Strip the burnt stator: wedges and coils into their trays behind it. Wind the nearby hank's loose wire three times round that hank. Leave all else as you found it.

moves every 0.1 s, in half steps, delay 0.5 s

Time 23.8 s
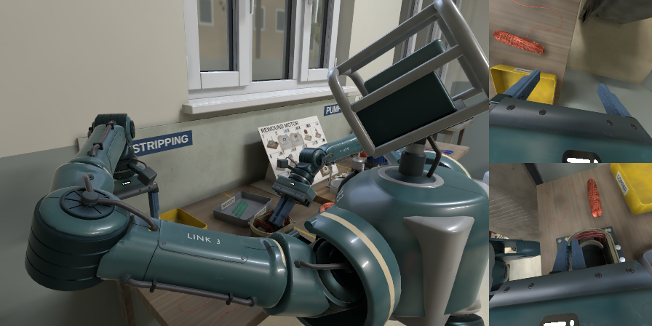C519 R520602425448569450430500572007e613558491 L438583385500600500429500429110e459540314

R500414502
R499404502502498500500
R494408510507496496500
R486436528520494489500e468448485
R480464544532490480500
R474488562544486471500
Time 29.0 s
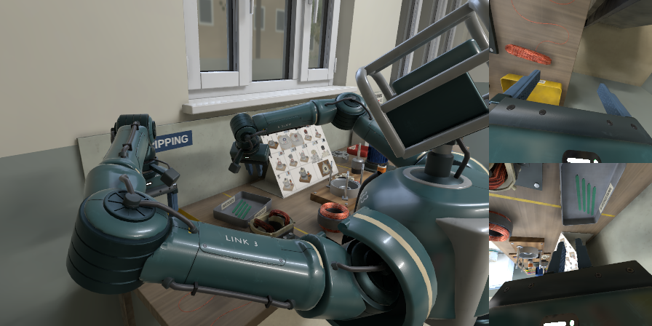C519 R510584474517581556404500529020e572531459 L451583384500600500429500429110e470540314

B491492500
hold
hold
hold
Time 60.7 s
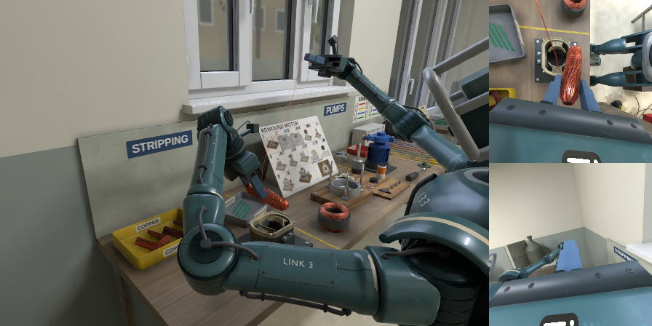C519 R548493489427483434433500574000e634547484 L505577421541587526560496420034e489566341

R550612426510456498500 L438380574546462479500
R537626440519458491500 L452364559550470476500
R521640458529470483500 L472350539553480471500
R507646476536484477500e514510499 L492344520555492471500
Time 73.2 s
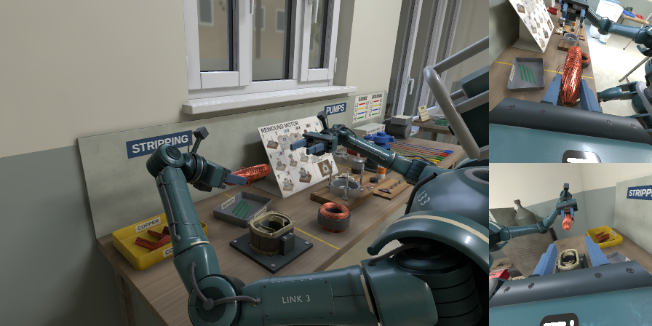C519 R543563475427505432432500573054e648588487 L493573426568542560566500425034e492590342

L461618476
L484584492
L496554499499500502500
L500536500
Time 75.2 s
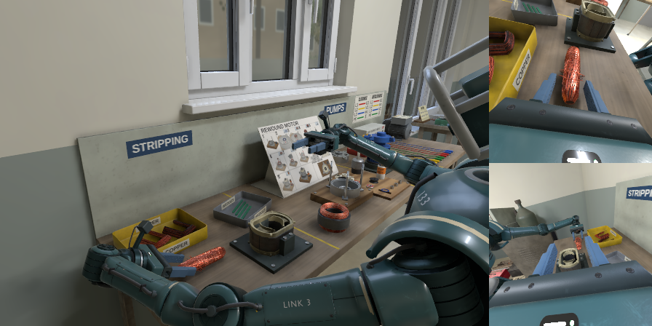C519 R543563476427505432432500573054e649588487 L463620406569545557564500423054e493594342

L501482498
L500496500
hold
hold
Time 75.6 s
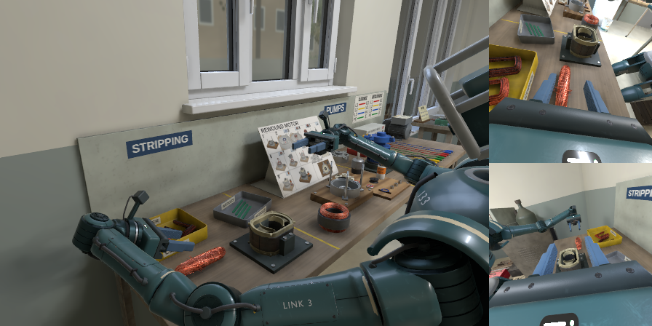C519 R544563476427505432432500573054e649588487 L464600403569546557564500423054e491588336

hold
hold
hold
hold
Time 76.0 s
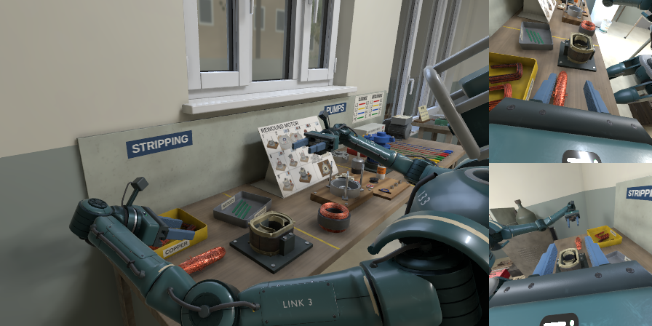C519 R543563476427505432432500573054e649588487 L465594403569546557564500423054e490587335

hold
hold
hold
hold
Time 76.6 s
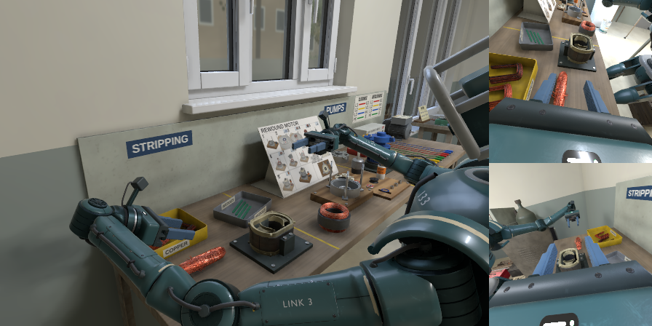C519 R543563476427505432432500573054e649588487 L465594403569545557564500423054e490587336

done
